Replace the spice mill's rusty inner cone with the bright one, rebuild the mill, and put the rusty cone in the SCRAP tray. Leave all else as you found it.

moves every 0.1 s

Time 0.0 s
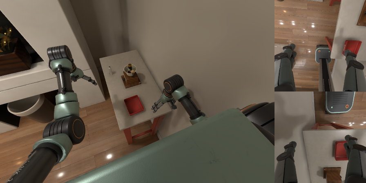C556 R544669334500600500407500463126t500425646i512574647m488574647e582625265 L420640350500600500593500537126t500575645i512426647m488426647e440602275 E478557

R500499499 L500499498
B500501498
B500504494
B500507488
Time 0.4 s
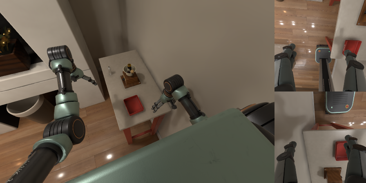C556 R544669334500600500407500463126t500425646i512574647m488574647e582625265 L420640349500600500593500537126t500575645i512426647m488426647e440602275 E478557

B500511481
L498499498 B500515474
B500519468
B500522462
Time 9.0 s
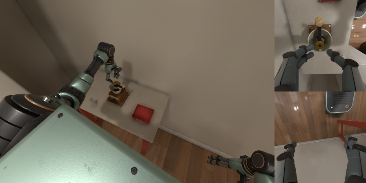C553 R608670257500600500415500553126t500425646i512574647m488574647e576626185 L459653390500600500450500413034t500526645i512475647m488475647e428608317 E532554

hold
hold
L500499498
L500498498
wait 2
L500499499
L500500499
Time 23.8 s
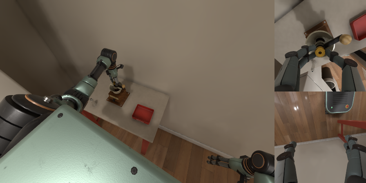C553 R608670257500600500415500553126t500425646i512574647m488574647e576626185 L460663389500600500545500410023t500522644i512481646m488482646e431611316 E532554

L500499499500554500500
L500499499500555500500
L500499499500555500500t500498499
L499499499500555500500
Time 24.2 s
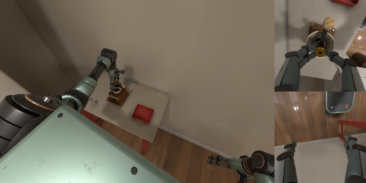C553 R608670257500600500415500553126t500425646i512574647m488574647e576626185 L460663389500600500466500406023t500522644i512481646m488482645e431611316 E532554

L499499499500555500500
L500498499500555500500
L500499499500555500500
L500499499500556500500
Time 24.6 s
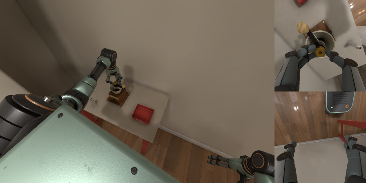C553 R608670257500600500415500553126t500425646i512574647m488574647e576626186 L460663389500600500408500461023t500522644i512481646m488482645e431611315 E532554

L500499500499555500500t500497499
L500499499499556500500t500497500
L501499499500556500500
L501498499500555500500
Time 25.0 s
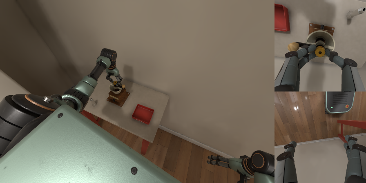C553 R608670257500600500415500553126t500425646i512574647m488574647e576626185 L460663389500600499405500532022t500521644i512481646m488482645e431610316 E532554

L500498498500555500500
L500499498500555500500
L500499498500556500500t500498499
L501499499500553500500
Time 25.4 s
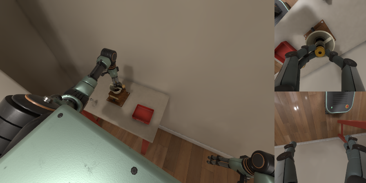C553 R608670257500600500415500553126t500425646i512574647m488574647e576626185 L460663389499600500459500591022t500521644i512481646m488482645e431611316 E532554

L501499499500548500500
L500499498500540500500
L499498498500523500500
L499498498500508500500
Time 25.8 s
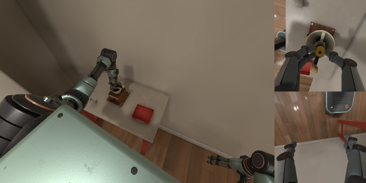C553 R608670257500600500415500553126t500425646i512574647m488574647e576626185 L460663389499600500522500598022t500520644i512480646m488482645e431611315 E532554

hold
L500499498
Lt500502501i500503500m500502501
Lt500503501i500504500
L500499499500499500500t500503501m500503501
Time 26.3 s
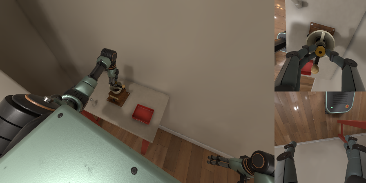C553 R608670257500600500415500553126t500425646i512574647m488574647e576625185 L460663389499600500525500597023t500523645i512483646m488483646e431611316 E532554

L500499499500498500500i500504501m500504501
Li500499500m500502500
L500499500500498500500t500491497i500506497m500507497
Lt500481493i500514494m500514493
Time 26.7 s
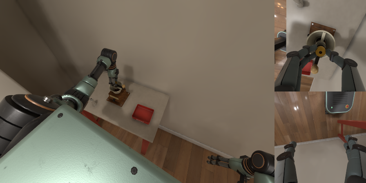C553 R608670257500600500415500553126t500425646i512574647m488574647e576626186 L460663389499600499522501597021t500522645i512484646m488485647e432611316 E532554

L500499500501498500500t500474488i500520491m500520490
L500498499501496500500t500479491i500517493m500518492
L500498499500483499500t500478490i500519492m500520491
L500498499500468499500t500479491i500518493m500519492
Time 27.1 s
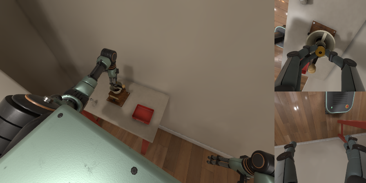C553 R608670257500600500415500553126t500425646i512574647m488574647e576626185 L460663389500600499504501600017t500520644i512485645m488486646e431611315 E532554

L500498499500456500500t500484494i500513495m500514494
L500498499500449501500
L500498499500445501500
L500498499501445500500m500514495
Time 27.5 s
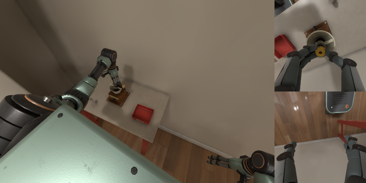C553 R608670257500600500415500553126t500425646i512574647m488574647e576626185 L460663389499600499434500575018t500520644i512485646m488486646e431611316 E532554

L500498499501444500500
L499498499500446500500
L499498499500446500500
L500498499500445500500
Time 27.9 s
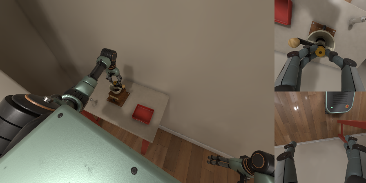C553 R608670257500600500415500553126t500425646i512574647m488574647e576626185 L460663389500600500400500504018t500520644i512485646m488485646e431610316 E532554

L500498499501444500500
L500498498501445500500
L500498498500445500500
L500499498500446500500
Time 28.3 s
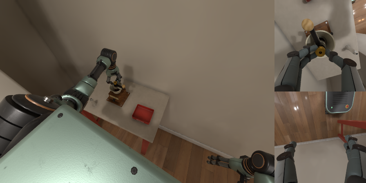C553 R608670257500600500415500553126t500425646i512574647m488574647e576626185 L460663389500600500429500430018t500520644i512485646m488486646e431611315 E532554

L500498498500444500500
L500498498500445500500
L500499498500445500500t500482493i500514495m500515494
L500498498500446500500t500483493i500513495
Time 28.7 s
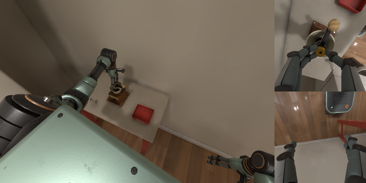C553 R608670257500600500415500553126t500425646i512574647m488574647e576625185 L460663389500600500502500400018t500520644i512485646m488485646e431610315 E532554

L500498498500445500500m500514494
L500498499500444500500t500482493i500514495m500516494
L501498499500444500500t500483493m500515494
L501498499501445500500i500513495m500514494
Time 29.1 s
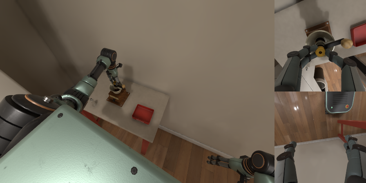C553 R608670257500600500415500553126t500425646i512574647m488574647e576626185 L460663389500600499575500434018t500520644i512485646m488485646e431610316 E532554

L501498499501446500500
L501498499500445500500t500481492i500515494m500517493
L501498499500445500500t500478491i500517493m500519492
L501498499500445500500t500476489i500519492m500520491
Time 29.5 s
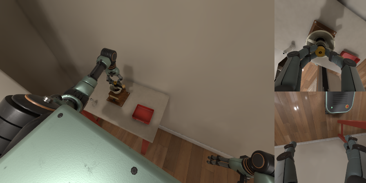C553 R608670257500600500415500553126t500425646i512574647m488574647e576626185 L460663389500600500600500509017t500520644i512485646m488485646e431610316 E532554

L500498499501444500500
L500498499501446500500
L500498499500453500500m500521491
L500498499500461500500t500482492i500515494m500516493
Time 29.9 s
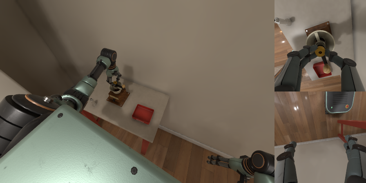C553 R608670257500600500415500553126t500425646i512574647m488574647e576626185 L460662389500600500567500574017t500520644i512485646m488485646e431610316 E532554

L500498499500476500500t500484494i500513495m500515494
hold
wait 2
Lt500491497i500507498m500507497
L500499499500501500500t500499500i500501500m500501500
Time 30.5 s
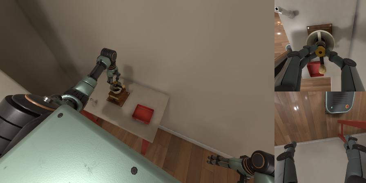C553 R608670257500600500415500553126t500425646i512574647m488574647e576626185 L460662389500600500556500583018t500520645i512485646m488485646e431610316 E532554

L500499499500502500500t500501500i500499500m500499500
L500499499500504500500t500503500i500498500m500498500
L500499499500516500500t500504500i500497500m500497500
L500499499500530500500
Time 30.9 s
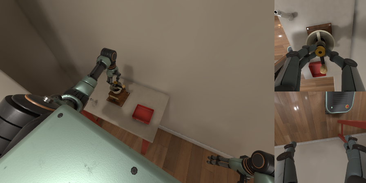C553 R608670257500600500415500553126t500425646i512574647m488574647e576626185 L460662389500600500565501576024t500523645i512482647m488482647e431610316 E532554

L500499499500541500500t500500499i500498500m500498500
L500499499500548500500t500498499i500499499
L500499499500551500500t500498500i500499500m500499500
L500499498500552500500t500500501i500497500m500496500
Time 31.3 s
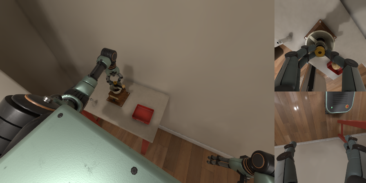C553 R608670257500600500415500553126t500425646i512574647m488574647e576626185 L460662390499600500598501518026t500523644i512480646m488480647e431610316 E532554

L500499498500553499500
L499499499500552499500
L499499499500553500500t500501500i500498500
L499499499500552500500
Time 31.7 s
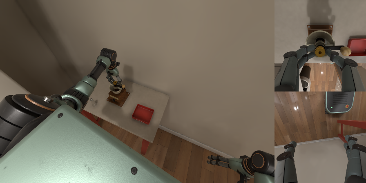C553 R608670257500600500415500553126t500425646i512574647m488574647e576626185 L460662389500600500583500444029t500524645i512477646m488477647e431610316 E532554

L500499499500552500500
L500498499500553500500
L500498499500552500500
L500499499500552500500
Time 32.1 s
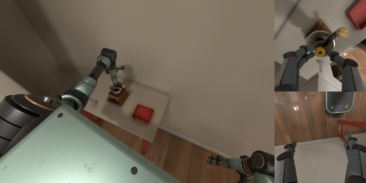C553 R608670257500600500415500553126t500425646i512574647m488574647e576626185 L460662389500600500529500404031t500524645i512476646m488477647e431610316 E532554

L500499499500552500500
L500499498500552500500
L500499498500553500500
L499499499500552500500
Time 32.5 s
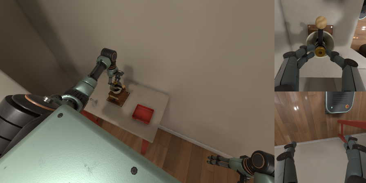C553 R608670257500600500415500553126t500425646i512574647m488574647e576626185 L460662389500600500446500416031t500524645i512476646m488477647e431611315 E532554

L499499499500552500500
L500499499500552500500
L500499499500552500500
L500499499500553500500
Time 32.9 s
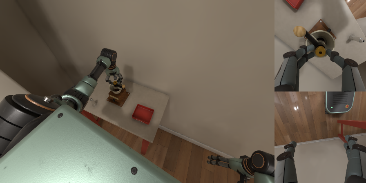C553 R608670257500600500415500553126t500425646i512574647m488574647e576626185 L460662389500600500403500478031t500524645i512476646m488477647e431611315 E532554

L500499499500553500500
L499499499500552500500
L499498499500551500500
L500498498500552500500
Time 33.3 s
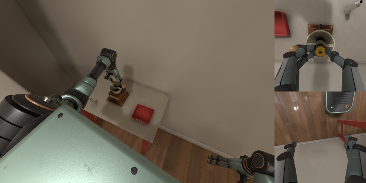C553 R608670257500600500415500553126t500425646i512574647m488574647e576626185 L460662390500600500415500553031t500524645i512476646m488477647e431610316 E532554

L500499498500552500500
L500499499500552500500
L500499499500546500500
L500499499500537500500
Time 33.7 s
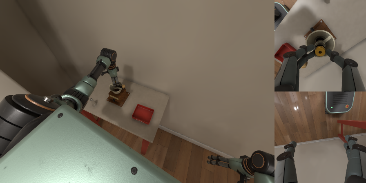C553 R608670257500600500415500553126t500425646i512574647m488574647e576626185 L460662389500600500472500596031t500524645i512476646m488477647e431610316 E532554

L499499499500522500500
hold
L500499499500501500500
hold
hold
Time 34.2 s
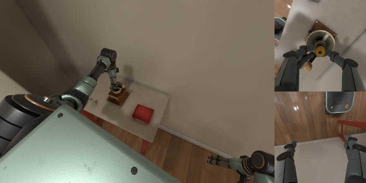C553 R608670257500600500415500553126t500425646i512574647m488574647e576626185 L460663390500600500492500600031t500524645i512476646m488477647e431610316 E532554

Lt500497500i500504500m500505499
L500498499500499500500t500496500i500505500
L500498499500498500500t500496500m500505500
L500499498500498500500t500496500i500505500m500504500
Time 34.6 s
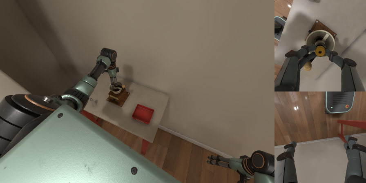C553 R608670257500600500415500553126t500425646i512574647m488574647e576626185 L460662390500600500490500599023t500521645i512481646m488481646e431610316 E532554

L499499498500498500500t500501500i500505500m500504500
Lt500501500i500501500m500505500
L499499499501498500500t500498500m500501500
L500499499501496500500t500489497i500506498m500505498
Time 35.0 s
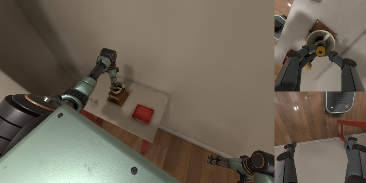C553 R608670257500600500415500553126t500425646i512574647m488574647e576626185 L460662389500600500488500599022t500522646i512482647m488484647e431610316 E532554

L499499499500484500500t500483494i500511496m500509496
L499499499500469500500t500486495i500510497
L499499498500457500500t500485494i500511496m500510496
L500499498500451500500
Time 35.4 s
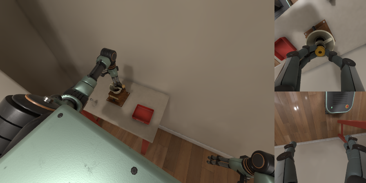C553 R608670257500600500415500553126t500425646i512574647m488574647e576625185 L460662389500600500441500581018t500520645i512483646m488485646e431610315 E532554

L500499498500447500500
L500499498500448500500t500484493i500512495m500511496
L500499498500447500500t500481492i500514495m500512495
L500499498500447500500t500480491i500515494m500514494
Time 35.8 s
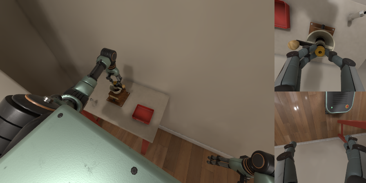C553 R608670257500600500415500553126t500425646i512574647m488574647e576625185 L460662389500600500401500516018t500519645i512483646m488485646e431610315 E532554

L500498498500447500500
L501498498500446500500m500514495
L501499498500446500500
L501498498500447500500
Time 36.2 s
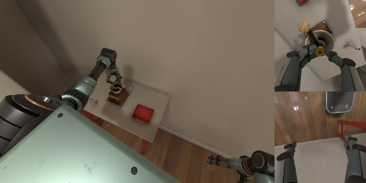C553 R608670257500600500415500553126t500425646i512574647m488574647e576625185 L460662389500600500420499441018t500519645i512483646m488485646e431610316 E532554

L501498498500447500500
L501499499501447500500
L501499499501446500500
L501498499500446500500
